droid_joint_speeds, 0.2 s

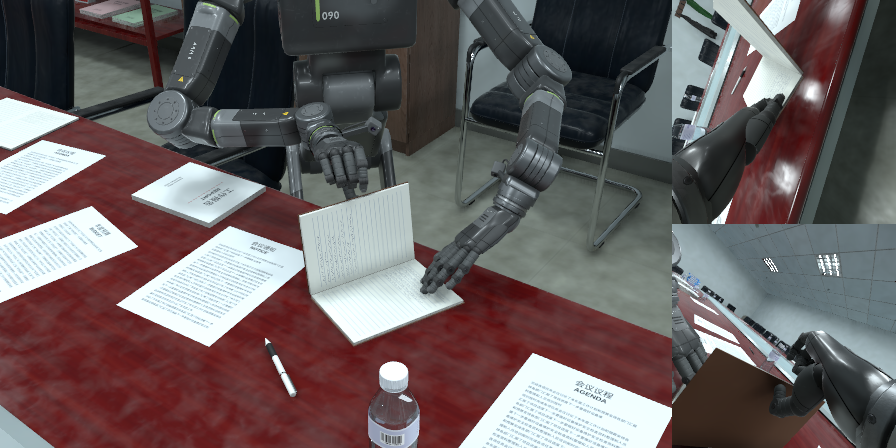R joints 38 29 -64 108 -37 -55 79, 553 -47 154, 75 14 -64, 63 11 77, 27, tips 16 18 106, 16 75 107, 6 44 74, -10 40 66, -21 39 60. L joints 56 24 -55 56 81 -57 -73, 605 149 -1, 24 6 -97, -15 99 3, 26, tips 56 -104 74, 28 -140 100, 5 -149 106, -18 -145 98, -39 -121 88. Torso joints 288. Camera 1675 -189 796, -85 7 -52, 11 99 -4

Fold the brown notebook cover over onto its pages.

[0.02, -0.02, 0.01, -0.03, 0.01, 0.02, 0.00, 0.72, 0.000, 0.000, 0.000, 0.000, 0.000, 0.000, 0.000, 0.000, 0.000, 0.000, 0.000, 0.000, 0.000, 0.000, 0.000, 0.20, 0.21, 0.06, 0.48, -0.05, -0.34, 0.41, 0.81, 0.000, 0.000, 0.000, 0.000, 0.000, 0.000, 0.000, 0.000, 0.000, 0.000, 0.000, 0.000, 0.000, 0.000, 0.000, 0.001]
